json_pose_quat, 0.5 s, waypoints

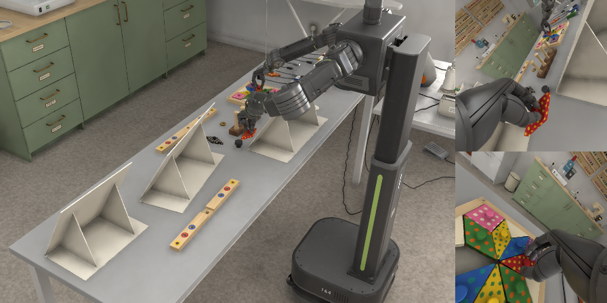R 655 -274 43, 0 0 -100, 99 -14 0, 19, tips 13 23 105, 20 55 106, 6 55 105, -8 34 55, -18 33 49. L 378 289 172, 0 0 -100, -83 55 0, 7, tips 12 -28 105, 20 -45 105, 5 -50 106, -9 -35 51, -18 -33 47. Base. Camera -484 1788 1249, 45 -69 -56, -84 -54 -1
{"right": {"position": [0.655, -0.274, 0.043], "rotation": [0.003, 0.756, 0.654, 0.000], "gripper": 0.019, "thumb": [0.013, 0.023, 0.105], "index": [0.020, 0.055, 0.106], "middle": [0.006, 0.055, 0.105], "ring": [-0.008, 0.034, 0.055], "little": [-0.018, 0.033, 0.049]}, "left": {"position": [0.378, 0.289, 0.172], "rotation": [0.001, 0.473, -0.881, 0.000], "gripper": 0.007, "thumb": [0.012, -0.028, 0.105], "index": [0.020, -0.045, 0.105], "middle": [0.005, -0.050, 0.106], "ring": [-0.009, -0.035, 0.051], "little": [-0.018, -0.033, 0.047]}, "base": [0.000, 0.000, 0.000]}

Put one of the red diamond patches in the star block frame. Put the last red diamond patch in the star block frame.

{"right": {"position": [0.655, -0.274, 0.153], "rotation": [0.002, 0.757, 0.654, 0.000], "gripper": 0.026, "thumb": [0.013, 0.020, 0.104], "index": [0.020, 0.059, 0.106], "middle": [0.006, 0.059, 0.105], "ring": [-0.008, 0.034, 0.054], "little": [-0.018, 0.033, 0.050]}, "left": {"position": [0.424, 0.272, 0.174], "rotation": [-0.002, 0.536, -0.844, 0.000], "gripper": 0.000, "thumb": [0.012, -0.034, 0.103], "index": [0.019, -0.044, 0.105], "middle": [0.005, -0.046, 0.104]}}
